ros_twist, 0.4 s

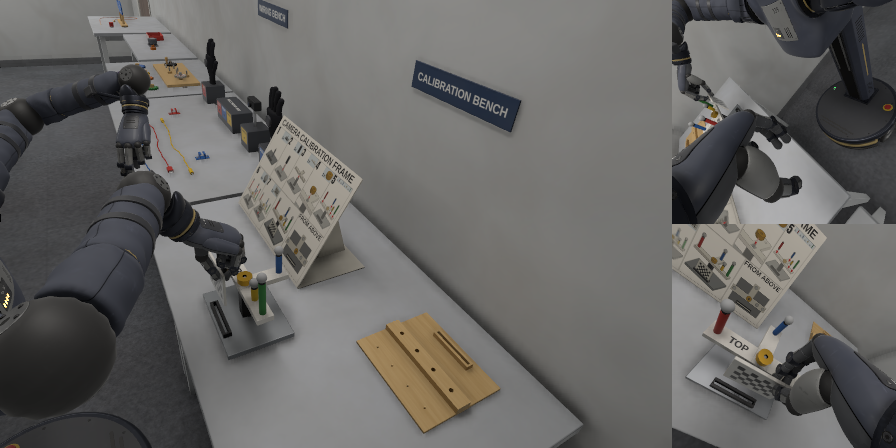R 470 -140 163, 0 0 -100, 100 -1 0, 0, tips 15 37 123, 24 52 125, 7 53 124, -10 43 56, -22 42 51. L 386 329 171, 0 -1 -100, 35 94 0, 46, tips 15 -16 125, 24 -77 125, 6 -77 125, -10 -41 66, -21 -39 60. Base. Camera 327 -740 683, 45 70 -55, 87 -49 8

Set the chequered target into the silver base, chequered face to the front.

right_twist: {linear: {x: -0.013, y: -0.001, z: -0.127}, angular: {x: 0.00, y: 0.00, z: 0.00}}
right_gripper: {position: 0.001}
right_thumb: {thumb_x: 0.000, thumb_y: 0.000, thumb_z: 0.000}
right_index: {index_x: 0.000, index_y: 0.000, index_z: 0.000}
right_middle: {middle_x: 0.000, middle_y: 0.000, middle_z: 0.000}
right_ring: {ring_x: 0.000, ring_y: 0.000, ring_z: 0.000}
right_little: {little_x: 0.000, little_y: 0.000, little_z: 0.000}
left_twist: {linear: {x: 0.000, y: 0.000, z: 0.000}, angular: {x: 0.00, y: 0.00, z: 0.00}}
left_gripper: {position: 0.046}
left_thumb: {thumb_x: 0.000, thumb_y: 0.000, thumb_z: 0.000}
left_index: {index_x: 0.000, index_y: 0.000, index_z: 0.000}
left_middle: {middle_x: 0.000, middle_y: 0.000, middle_z: 0.000}
left_ring: {ring_x: 0.000, ring_y: 0.000, ring_z: 0.000}
left_little: {little_x: 0.000, little_y: 0.000, little_z: 0.000}
cmd_vel: {linear: {x: 0.000, y: 0.000}, angular: {z: 0.000}}
